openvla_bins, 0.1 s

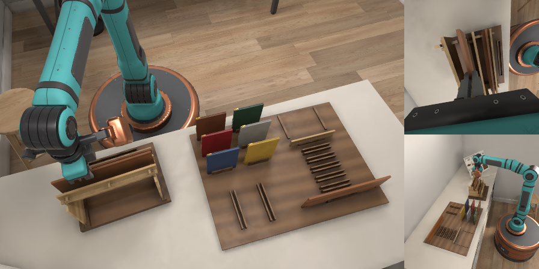R -296 100 785, 1 51 86, -34 -81 48, 5. Base. Camera 930, -1 -50 -86

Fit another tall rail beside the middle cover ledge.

128 128 128 128 128 128 0 128 128 128
